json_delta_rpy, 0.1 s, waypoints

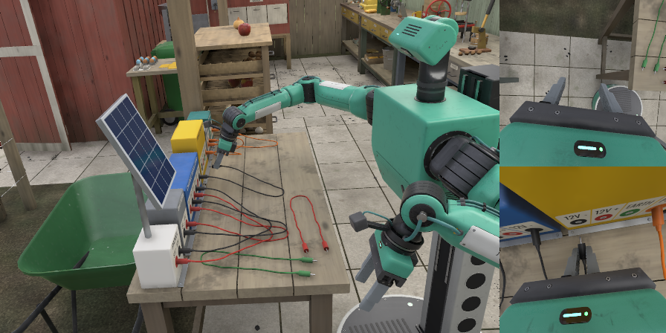R 650 -465 907, 42 -5 -91, -13 -99 0, 14. L 397 448 1034, 41 -10 -91, -25 -97 0, 66. Base. Camera 647 1037 1610, -8 -90 -44, -99 12 -8

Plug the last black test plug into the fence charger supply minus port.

{"right": {"position": {"x": 9.9, "y": -1.2, "z": 0.0}, "grip": 0.00}, "left": {"position": {"x": -0.1, "y": 0.2, "z": -0.1}, "rotation": {"roll": -0.3, "pitch": 0.1, "yaw": 0.6}}, "base": {"forward": -0.1, "left": -0.6, "turn_left": 0.0}}
